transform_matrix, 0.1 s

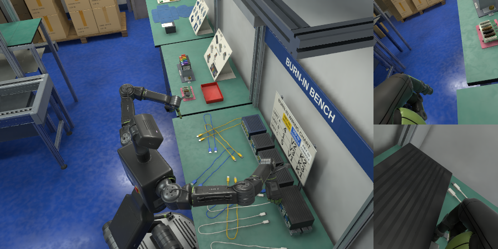R 536 -417 80, 5 -4 -100, -42 -91 2, 6, tips 12 32 124, 15 61 126, 7 45 63, -10 43 56, -22 42 51. L 429 401 201, 17 1 -99, 0 -100 -1, 72, tips 15 12 123, 15 -106 124, 6 -43 75, -10 -40 66, -21 -39 59. Base. Camera -218 -884 1498, 35 62 -70, 83 -56 -8
right matrix: 0.905 -0.421 0.053 0.536 -0.419 -0.907 -0.044 -0.417 0.067 0.018 -0.998 0.080; gripper: 0.006; thumb: 0.012 0.032 0.124; index: 0.015 0.061 0.126; middle: 0.007 0.045 0.063; ring: -0.010 0.043 0.056; little: -0.022 0.042 0.051
left matrix: 0.986 0.002 0.167 0.429 0.001 -1.000 0.006 0.401 0.167 -0.006 -0.986 0.201; gripper: 0.072; thumb: 0.015 0.012 0.123; index: 0.015 -0.106 0.124; middle: 0.006 -0.043 0.075; ring: -0.010 -0.040 0.066; little: -0.021 -0.039 0.059
base: 0.000 0.000 0.000

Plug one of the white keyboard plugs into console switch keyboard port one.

right matrix: 0.920 -0.389 0.046 0.535 -0.388 -0.921 -0.032 -0.418 0.055 0.012 -0.998 0.080; gripper: 0.014; thumb: 0.014 0.025 0.124; index: 0.014 0.069 0.125; middle: 0.007 0.044 0.068; ring: -0.010 0.042 0.058; little: -0.021 0.040 0.053
left matrix: 0.986 0.002 0.168 0.429 0.001 -1.000 0.007 0.401 0.168 -0.006 -0.986 0.201
base: 0.000 0.000 -0.001
